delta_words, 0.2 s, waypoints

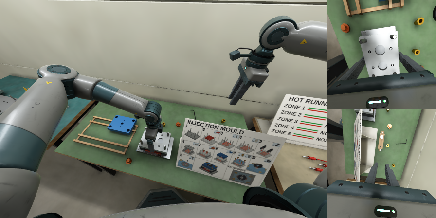R 319 345 370, 0 100 0, 24 0 97, 28. L -49 607 299, 0 100 0, 23 0 97, 120. Base. Camera 1542, 0 74 67, 100 0 0

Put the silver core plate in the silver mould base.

R right 0 tipaway 0 L up 2 near 1 tipaway 0 close 10 B500500500
